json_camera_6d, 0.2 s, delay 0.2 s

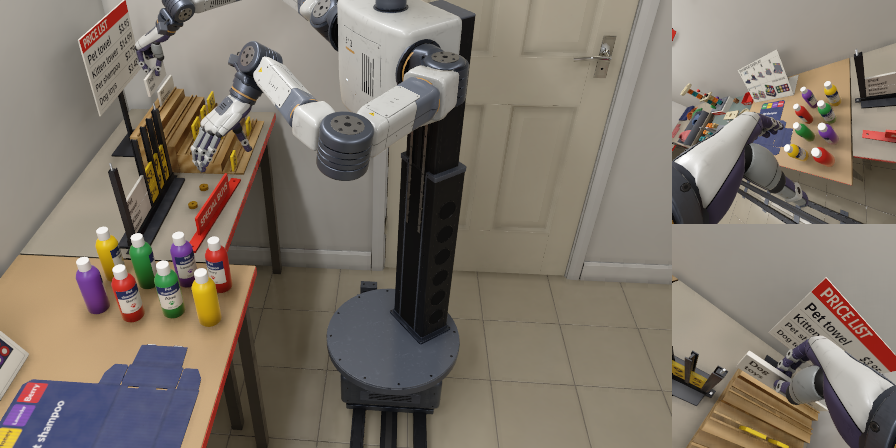R -536 -449 1819, 1 77 64, -99 -6 8, 3, tips 15 38 124, 23 56 125, 7 56 125, -9 40 61, -20 38 55. L -249 -154 1370, 2 79 61, 86 -33 40, 96, tips 15 12 123, 21 -106 124, 4 -106 125, -13 -107 122, -28 -104 102. Base. Camera 1855, -2 -79 -61
{"right": {"position": [-0.536, -0.449, 1.819], "rotation": [-0.102, 0.638, -0.764, -0.995, -0.058, 0.084], "gripper": 0.003, "thumb": [0.015, 0.038, 0.124], "index": [0.023, 0.056, 0.125], "middle": [0.007, 0.056, 0.125], "ring": [-0.009, 0.040, 0.061], "little": [-0.020, 0.038, 0.055]}, "left": {"position": [-0.249, -0.154, 1.370], "rotation": [-0.518, -0.511, 0.686, 0.855, -0.332, 0.398], "gripper": 0.096, "thumb": [0.015, 0.012, 0.123], "index": [0.021, -0.106, 0.124], "middle": [0.004, -0.106, 0.125], "ring": [-0.013, -0.107, 0.122], "little": [-0.028, -0.104, 0.102]}, "base": [0.000, 0.000, 0.000]}

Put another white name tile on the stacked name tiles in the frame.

{"right": {"position": [-0.543, -0.384, 1.733], "rotation": [-0.102, 0.647, -0.755, -0.995, -0.061, 0.083], "gripper": 0.000, "thumb": [0.018, 0.061, 0.115], "index": [0.021, 0.045, 0.121], "middle": [0.006, 0.044, 0.120], "ring": [-0.009, 0.040, 0.061], "little": [-0.020, 0.038, 0.055]}, "left": {"position": [-0.250, -0.154, 1.370], "rotation": [-0.518, -0.512, 0.686, 0.855, -0.332, 0.398], "gripper": 0.096, "thumb": [0.015, 0.012, 0.123], "index": [0.021, -0.106, 0.124], "middle": [0.004, -0.106, 0.125], "ring": [-0.013, -0.107, 0.122], "little": [-0.028, -0.104, 0.102]}, "base": [0.000, 0.000, 0.000]}
